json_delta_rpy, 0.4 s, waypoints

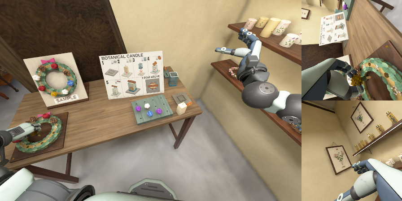R 553 -205 499, 80 60 0, 55 -74 39, 81, tips 13 -10 103, 18 89 104, 3 90 105, -11 90 102. L 308 616 123, 29 44 -85, -85 53 -1, 30, tips 12 -17 104, 20 -59 105, 5 -60 105, -8 -35 48. Base. Camera 129 10 675, 63 7 -77, 11 -99 0

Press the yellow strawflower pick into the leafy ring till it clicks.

{"right": {"position": {"x": 0.1, "y": 0.5, "z": -0.3}}, "left": {"position": {"x": -48.8, "y": 55.0, "z": -14.7}, "rotation": {"roll": 0.3, "pitch": 0.0, "yaw": 8.4}, "grip": 0.17, "thumb": {"thumb_x": 1.1, "thumb_y": -12.8, "thumb_z": -2.3}, "index": {"index_x": -0.6, "index_y": 6.7, "index_z": -0.7}, "middle": {"middle_x": -0.1, "middle_y": 5.5, "middle_z": -1.2}, "ring": {"ring_x": 0.0, "ring_y": -1.0, "ring_z": -1.0}}}
